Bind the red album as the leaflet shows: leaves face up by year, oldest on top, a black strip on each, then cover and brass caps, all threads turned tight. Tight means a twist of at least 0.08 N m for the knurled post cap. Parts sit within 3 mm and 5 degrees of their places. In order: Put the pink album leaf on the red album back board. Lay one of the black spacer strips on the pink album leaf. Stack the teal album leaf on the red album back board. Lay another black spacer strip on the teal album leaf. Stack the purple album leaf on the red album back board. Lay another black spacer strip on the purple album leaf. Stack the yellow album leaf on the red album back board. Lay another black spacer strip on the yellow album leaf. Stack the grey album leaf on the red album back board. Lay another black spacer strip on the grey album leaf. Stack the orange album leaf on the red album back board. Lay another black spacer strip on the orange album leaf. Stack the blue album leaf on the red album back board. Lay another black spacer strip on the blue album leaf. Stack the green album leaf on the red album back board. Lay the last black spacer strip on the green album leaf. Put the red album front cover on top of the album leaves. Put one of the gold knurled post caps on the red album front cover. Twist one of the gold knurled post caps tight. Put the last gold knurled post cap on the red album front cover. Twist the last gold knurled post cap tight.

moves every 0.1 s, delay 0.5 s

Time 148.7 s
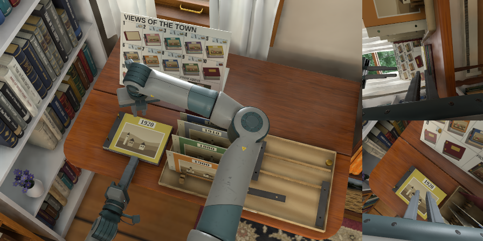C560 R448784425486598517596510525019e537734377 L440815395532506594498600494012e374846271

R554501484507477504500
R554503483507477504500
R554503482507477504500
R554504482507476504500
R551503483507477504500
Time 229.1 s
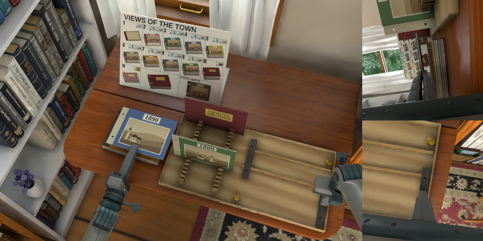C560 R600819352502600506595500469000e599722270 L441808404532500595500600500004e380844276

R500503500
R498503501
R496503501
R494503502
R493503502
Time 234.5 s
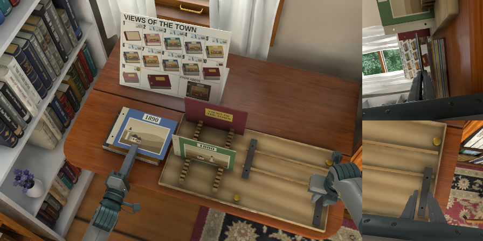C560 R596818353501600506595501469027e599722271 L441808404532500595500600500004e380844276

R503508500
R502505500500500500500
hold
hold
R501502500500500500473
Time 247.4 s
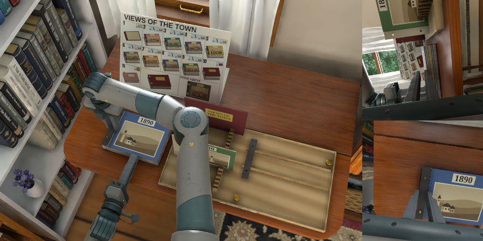C560 R417814428500600500594500466033e495746386 L440811395532506594498600494012e377846270

R501498499
R502494499
R505488498501498501500
R508483496501496501500
R514476493502492502500
R520471491503489502500
R527467488505485503500
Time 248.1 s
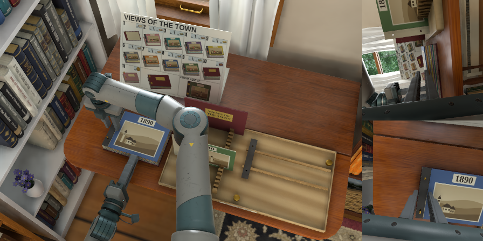C560 R417814428501600500594500466029e495746386 L440811395532506594498600494012e377846270

R533466486506482503500
R537466484507479503500
R539466482507477504490
R539466481507477504500e540482490
R540466481507477504500
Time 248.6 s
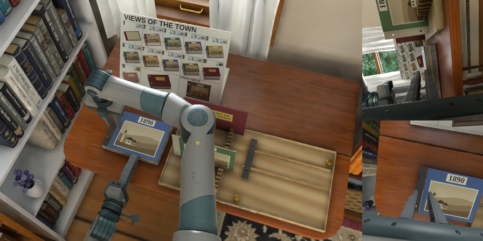C560 R421806426499600503596502473029e502742386 L440811395532506594498600494012e377846270

R540467481506476503500
R541468481506476504500
R542471481507476504500
R544475482507477504500
R545481482507477504500
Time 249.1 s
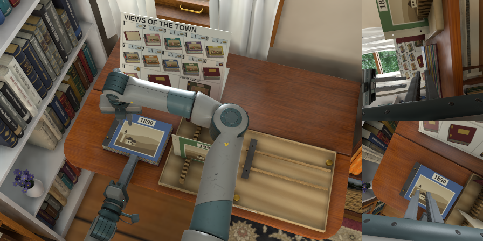C560 R435791419491599513600508503019e524736381 L440811395533506594498600494012e377846270

R547487482507477504500
R549494482507476504500
R551498483507476504500
R553501483507476504500
R553503483507477504500
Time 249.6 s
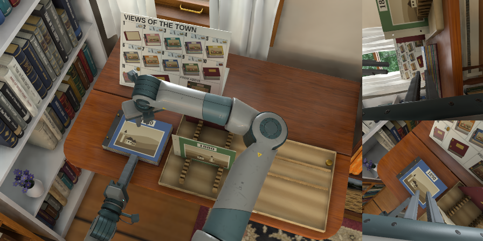C560 R452778411481596519592511538019e547733371 L440811395533506594498600494012e377846271

R553504483507477504500
R552504483507477504500
R550503483507477503500
R547503484507479503500
R541503486506482503500
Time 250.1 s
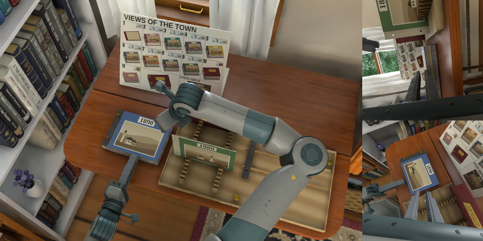C560 R472774403469593521572509568019e571737354 L440811395533506594498600494012e377846271

R534503489505485503500
R524503492503489502500
R516502495502493501500
R509502497
hold
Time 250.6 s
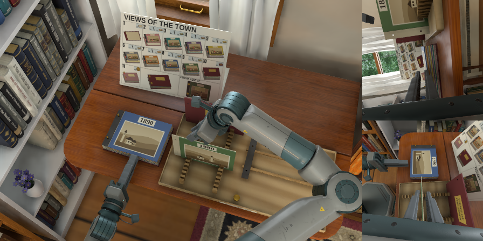C560 R493775396458589519546503589019e588740331 L440811395533506594498600494012e377846271

hold
hold
hold
hold
hold
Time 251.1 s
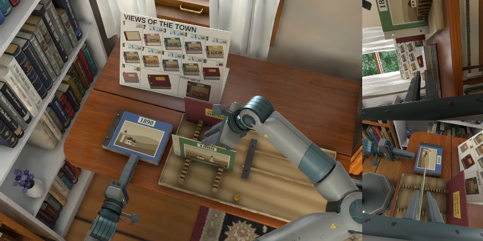C560 R502775392453587516532500595019e593741320 L440811395532506594498600494012e377846271

R501502500
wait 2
R502506500
R502511500
R502519499
R501526499
R501530499
R502531500
R502525499
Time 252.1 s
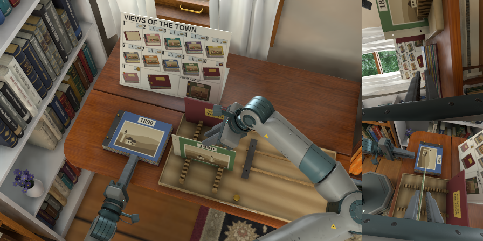C560 R503776392453587516532500595019e593741320 L440811395532506594498600494012e377846271

R502518499
hold
R501506500
R501503500
hold
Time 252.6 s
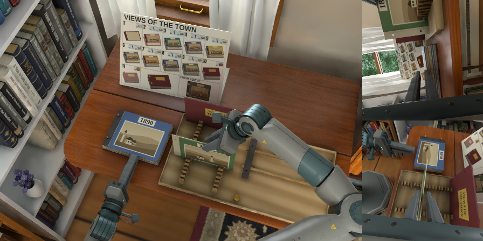C560 R503787392453587516532500595019e594741318 L440811395532506594498600494012e377846271

hold
R502501500500499500481
hold
R501501500
hold
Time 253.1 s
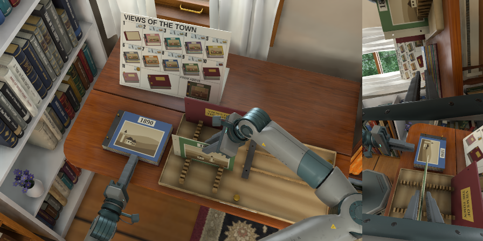C560 R503790392453587516532500595019e594742318 L440811395532506594498600494012e377846271

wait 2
R501498499
R502494500
R502484500
R502474500
R501460500
R501449499
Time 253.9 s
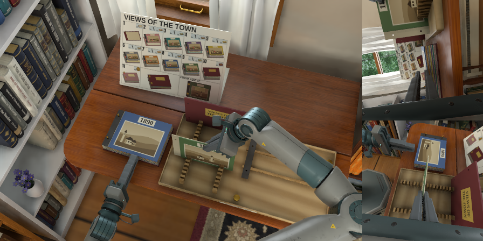C560 R503790392453587516531500595004e594742318 L440811395532506594498600494012e377846271

R501439500
R501434499e484489531
R502434500499500501500e481485533
R502436499498501502500
R503446500495502503500
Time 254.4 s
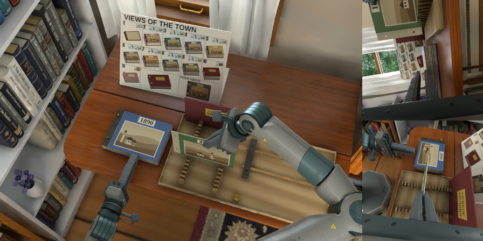C560 R503782392453587516531500595004e593741319 L440811395532506594498600494012e377846271

R504458500493503505500
R506473501489504508500
R507485502486505510500
R508496502483505512500
R508502503481506513500 L501501500500500500512
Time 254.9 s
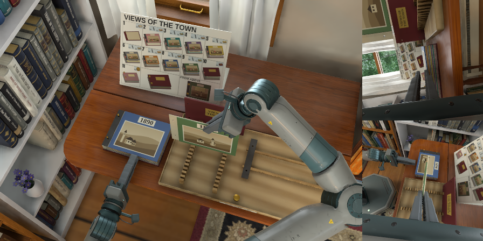C560 R503755392452587515531501595004e590738326 L440811395532506594498600494012e377846270

R508505503480507513500 L501498499
R509505503480507513500 L500493497
R509505503480507513500 L500481495
R509505503481507513500 L500468495501500499500e493497510
R509506503481507513500 L500453496502500498500
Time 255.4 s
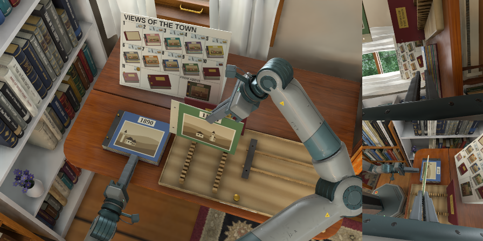C560 R505743393441581503536523590004e588736331 L440811395532506594498600494012e377846270

R510508504480507513500 L501442497502500497500
R510510504480507514500 L501435498502500497500
R509513505480507514500 L503432498503500497500
R509515505480507513500 L510436496503503497500
R510515505480507513500 L520442493502506498500e501480539
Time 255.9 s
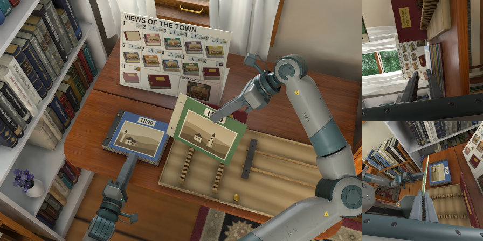C560 R507744394427568489537552577004e588738330 L440805394533506594499600494024e377845272

R510515506480507513500 L535455488502511499500e498481535
R510515506480507513500 L550465483502516500500e495482531
R511516506480507513500 L562476479502521501500e491483528
R511516507480507513500 L569482476501523502500
R511515507481507513500 L571486476501524502500
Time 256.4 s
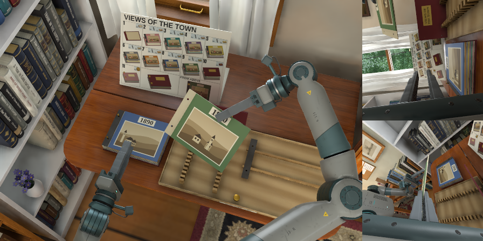C560 R511749396413545480529580552004e589741328 L441776393534501594503600498024e381838291

R510515507482507513500 L570488477501524502500
R510513506484506512500 L561491483501521502500
R508511505486505510500 L550494489501518501500
R507508504490503507500 L535497495501513501500e489486516
R504506502493502504500 L522499499e489491510
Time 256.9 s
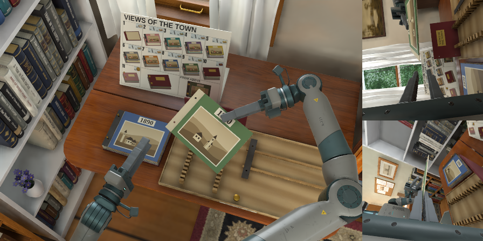C560 R515755398404520480515596523004e590745327 L463763384557499582502600499024e384830303

R503504501 L511500501500504500500e489495505
hold
R502501500499500501500 L503501500
hold
hold
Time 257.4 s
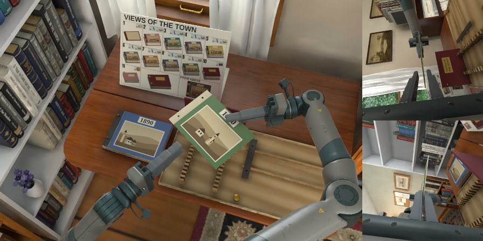C560 R518759401401502485501600503004e590747327 L485759378576500565500600500024e385823312

hold
L503501501
L506501504
L511501508
L516501512
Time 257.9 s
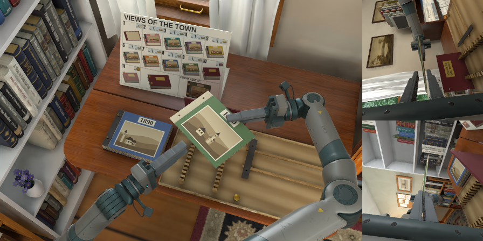C560 R518759401401500485500600500004e590747327 L487759379578500563500600500024e385822313

L519502515
L519501515
L516501512
L512501508
hold
hold
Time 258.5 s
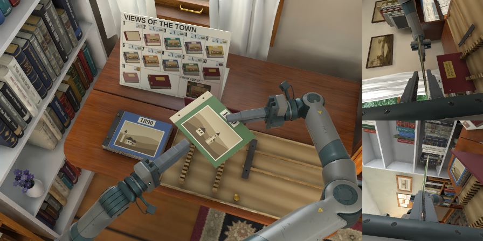C560 R518759401401500485500600500004e590747327 L490759381578499563500600500024e388820315

hold
L502501500500500500476
hold
hold
L501501500
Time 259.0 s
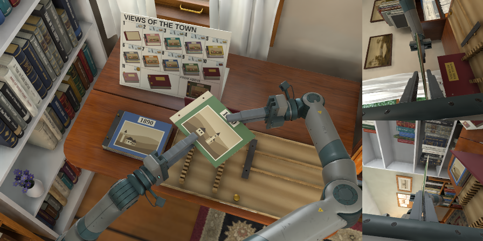C560 R518759401401500485500600500004e590747327 L495759385578500563500600500024e391818316

hold
hold
R502502500500500500522
hold
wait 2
R503501500
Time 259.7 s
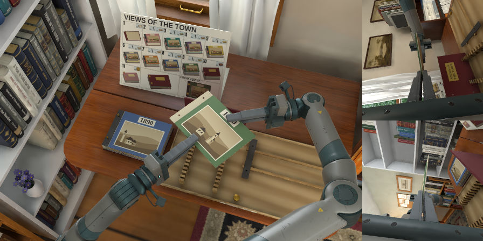C560 R518759401401500486500600500004e590747327 L495759386578500563500600500004e391818317

R507501501
R514502502 L500501500
R521503503500500499500 L496502501500498500500
R526505503500501496500 L488503504500496500500
R528507503500502492500 L478504507500493500500e488512489
R525510501499503487500 L466506511500490499500
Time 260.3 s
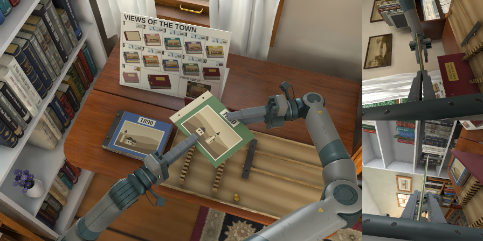C560 R519759401401500486500600500026e590747327 L495759386578500563500600500004e391818317

R519513499499503483500 L455508514500486499500
R513516498499504480500 L446510517499484498500
R508518497499505478500 L441510518499482498500
R507519496499506476500 L439510519499482498500
R507519495499506475500 L438511519499481499500e487518478
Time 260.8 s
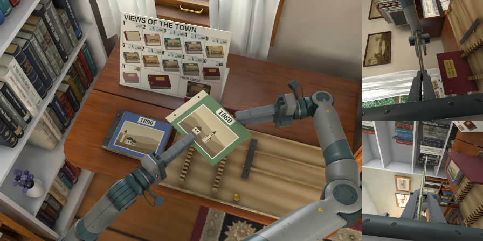C560 R527761402401506487506600500026e590746327 L490760387574500567500600500004e390821314

R508518495499506475500 L440512518500481499500
R508518496498506476500 L443515517500482499500
R509518495498506476500 L450521514500484499500
R509518495499506476500 L459529512500487499500
R509517495499506476500 L470538508500491499500
